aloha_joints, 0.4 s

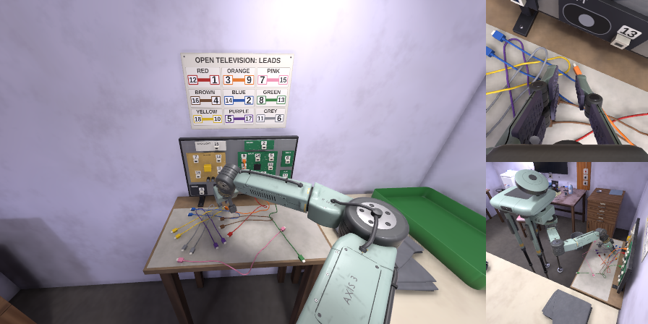R joints 54 103 -89 111 79 -63 39, 813 53 83, 51 15 -84, 38 -92 7, 22. Torso joints 607. Base. Head -3 27. Camera 247 -5 567, 89 -5 -45, -5 -100 0
[0.949, 1.790, -1.552, 1.937, 1.384, -1.091, 0.684, 0.18, 0.607, 0.000, 0.000, 0.000, -0.054, 0.470]

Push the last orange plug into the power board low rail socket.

[0.889, 1.751, -1.533, 1.746, 1.581, -1.146, 0.281, 0.38, 0.607, 0.000, 0.000, 0.000, -0.054, 0.470]
